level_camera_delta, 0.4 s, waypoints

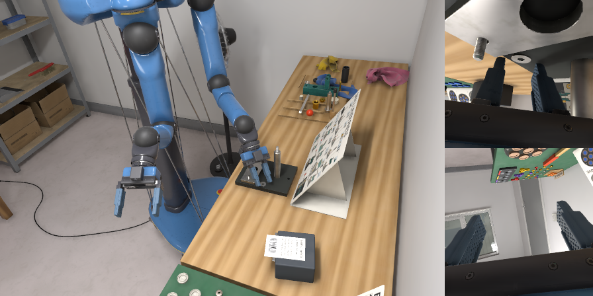R -297 679 620, -6 42 -90, 100 0 -7, 94. L 66 899 932, 25 74 -63, 93 0 36, 36. Base. Camera 1717, -6 61 79, 100 10 0

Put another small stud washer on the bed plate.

R500500500 L501503501533479521500 B500500500
